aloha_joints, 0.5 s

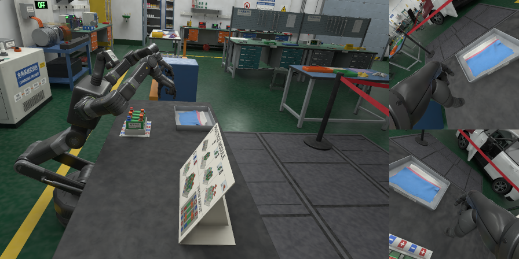R joints 139 46 -80 99 89 -94 55, 546 -192 1039, 0 8 -100, 100 0 0, 46, tips 15 5 124, 15 89 126, 7 44 74, -10 40 66, -21 40 59. L joints 151 46 -97 99 97 -84 55, 547 186 1040, 0 -8 -100, -100 0 0, 46, tips 15 -5 125, 15 -89 126, 7 -43 74, -10 -40 66, -22 -39 60. Torso joints 102. Base. Camera 516 -1584 1513, 13 89 -44, 99 -11 8
[2.641, 0.798, -1.689, 1.720, 1.687, -1.473, 0.958, 0.48, 0.015, -0.005, 0.125, 0.015, -0.089, 0.126, 0.007, -0.043, 0.074, -0.010, -0.040, 0.066, -0.022, -0.039, 0.060, 2.430, 0.810, -1.400, 1.726, 1.558, -1.633, 0.958, 0.48, 0.015, 0.005, 0.124, 0.015, 0.089, 0.126, 0.007, 0.044, 0.074, -0.010, 0.040, 0.066, -0.021, 0.040, 0.059, 0.102, 0.000, 0.000, 0.000]

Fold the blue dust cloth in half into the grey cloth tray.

[2.651, 0.806, -1.685, 1.732, 1.689, -1.486, 0.962, 0.49, 0.015, -0.005, 0.125, 0.015, -0.089, 0.126, 0.007, -0.043, 0.074, -0.010, -0.040, 0.065, -0.021, -0.039, 0.060, 2.437, 0.818, -1.393, 1.730, 1.568, -1.646, 0.948, 0.49, 0.015, 0.005, 0.124, 0.015, 0.089, 0.126, 0.007, 0.044, 0.073, -0.010, 0.040, 0.066, -0.021, 0.040, 0.059, 0.102, 0.000, 0.000, 0.000]
